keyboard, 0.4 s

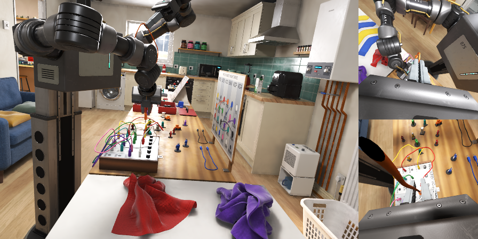R -118 214 999, -7 76 65, 99 0 11, 14. L -127 -120 973, -57 71 -42, -59 0 81, 3. Base. Camera 1215, 2 23 97, 100 -10 0

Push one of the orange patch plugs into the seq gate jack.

R> f10 s2 k8 l1 z10 L> x3
